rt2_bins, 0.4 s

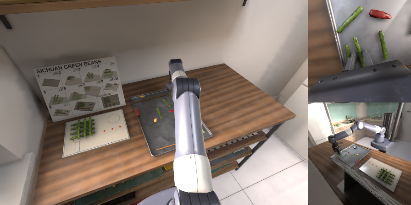R 661 -220 20, -16 -4 -99, -22 98 0, 23. Base. Camera 20 128 674, 68 -21 -70, -30 -95 0

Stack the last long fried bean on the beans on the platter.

0 128 128 128 130 128 128 211 128 128 128
